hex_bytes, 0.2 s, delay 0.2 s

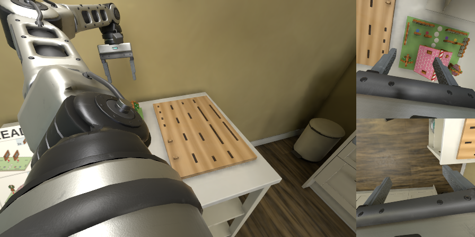R 305 172 113, 0 100 0, -44 0 90, 110. L -216 265 576, 8 97 -25, -96 0 -29, 80. Base. Head 64 39. Camera 519, 0 63 78, 100 0 0

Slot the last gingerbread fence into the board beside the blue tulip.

done
